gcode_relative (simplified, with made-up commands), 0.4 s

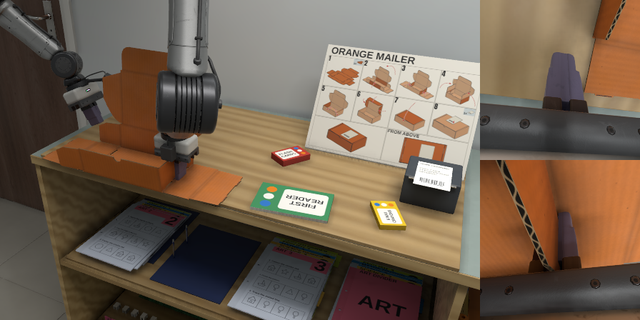R 139 -120 825, 4 0 -100, 1 -100 0, 3. L 248 223 857, 1 -44 -90, -100 -1 0, 0. Base. Camera -733 -674 1404, 81 36 -47, 41 -91 2

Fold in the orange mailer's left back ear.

T1 G91 G1 X0.0 Y0.0 Z0.0 A0.0 B0.0 C0.0 S0.0
T2 G91 G1 X-27.1 Y-33.3 Z-4.6 A-7.7 B-8.6 C0.2 S0.4
